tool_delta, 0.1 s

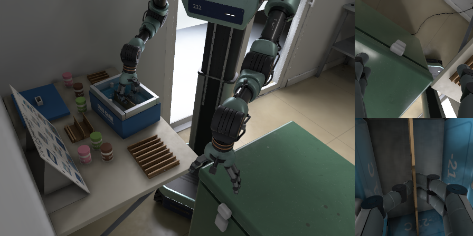R -187 869 1103, -12 97 -19, -73 -22 -65, 0, tips 0 -7 145, 12 8 146, -12 8 146. L 162 720 549, 0 100 0, -90 0 43, 126, tips 0 75 145, 12 -74 147, -12 -74 147. Base. Camera 1806, 4 66 75, 100 -7 0

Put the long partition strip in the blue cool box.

R500502501502500500501t500512494i500490496m500489495 L500500500
